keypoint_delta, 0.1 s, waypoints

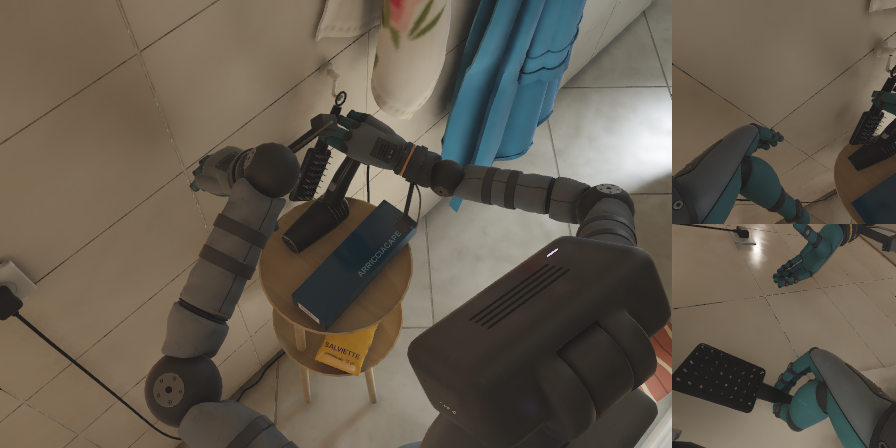R -32 919 703, -67 33 66, -60 -76 -23, 14, tips 11 27 124, 22 55 126, 7 57 126, -10 43 56, -22 42 51. L -147 804 498, 0 100 0, 71 0 -71, 96, tips 15 12 123, 21 -106 124, 4 -106 125, -13 -107 122, -28 -104 102. Camera 1840, -2 87 49, 100 2 0

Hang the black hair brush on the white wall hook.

R492508508491483500508504505t505534487i498484493m498484492r500500500l500500500 L500500500501501500501500500
